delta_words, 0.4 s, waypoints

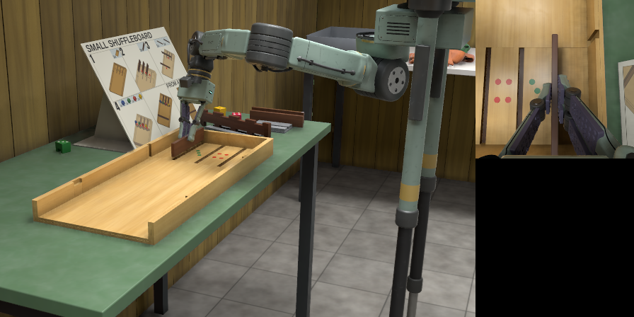R -126 486 1762, -16 91 -39, -92 0 39, 8. Base. Camera 543, 0 30 95, 100 -1 0

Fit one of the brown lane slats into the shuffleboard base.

R right 1 down 5 away 2 tipnear 1 close 8
